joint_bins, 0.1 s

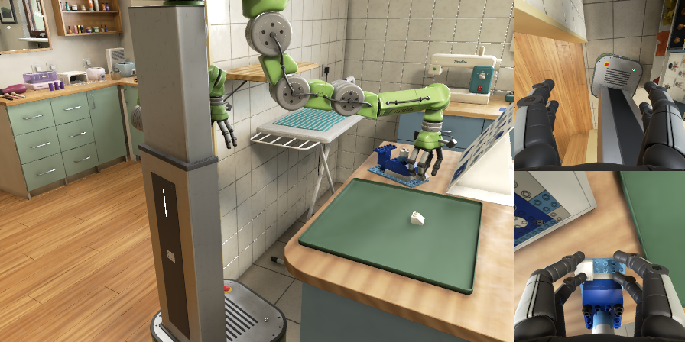R joints 33 22 46 26 142 115 -62, 531 -495 46, 0 0 -100, -99 16 0, 41, tips 19 -29 147, 18 29 146, -18 29 147, -18 -29 147. L joints 1 -48 18 147 109 160 -151, 193 199 78, 0 0 -100, 18 -98 0, 126, tips 18 74 147, 18 -74 147, -18 -74 147, -18 74 147. Torso joints 753. Base. Camera -705 -986 549, 63 68 -38, 73 -69 -1

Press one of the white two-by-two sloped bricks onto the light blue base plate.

128 128 126 128 129 125 129 84 128 128 128 128 128 128 128 128 128 128 128 128 128 128 128 128 128 128 128 255 128 128 128 128 128 128 128 128 128 128 128 128 128 128 128 128
